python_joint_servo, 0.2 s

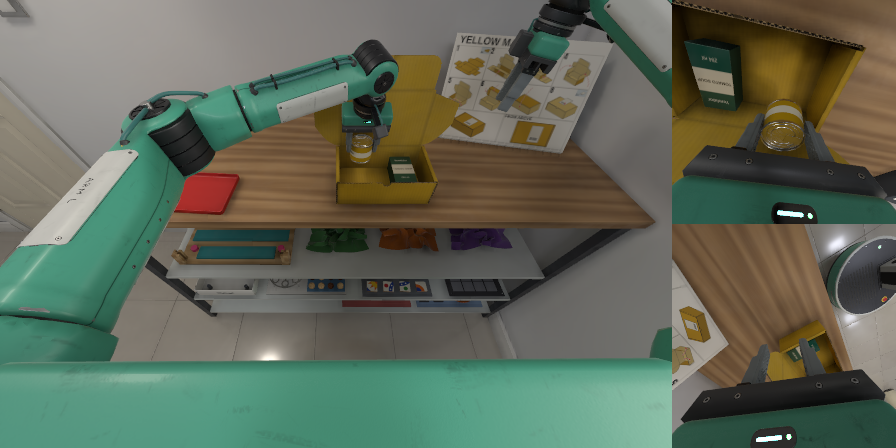R joints 97 48 -73 75 96 -109 -41, 667 -374 1101, 0 14 -99, -94 34 5, 44. L joints 90 4 -83 72 74 -92 67, 686 -74 972, 25 1 -97, -1 100 1, 57. Torso joints 569. Base. Head 0 52. Camera 131 -3 1353, 61 0 -79, -1 -100 0
right.servo_j([1.688, 0.844, -1.267, 1.305, 1.672, -1.899, -0.711])
right.gripper.move(0.044)
left.servo_j([1.572, 0.070, -1.444, 1.253, 1.292, -1.602, 1.173])
left.gripper.move(0.057)
torso.move(0.569)
base.move(0.000, 0.000, 0.000)
head.move(-0.006, 0.908)

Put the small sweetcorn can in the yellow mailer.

right.servo_j([1.686, 0.847, -1.267, 1.308, 1.672, -1.896, -0.711])
left.servo_j([1.526, 0.068, -1.479, 1.233, 1.253, -1.544, 1.165])
left.gripper.move(0.047)
torso.move(0.571)
head.move(-0.007, 0.907)
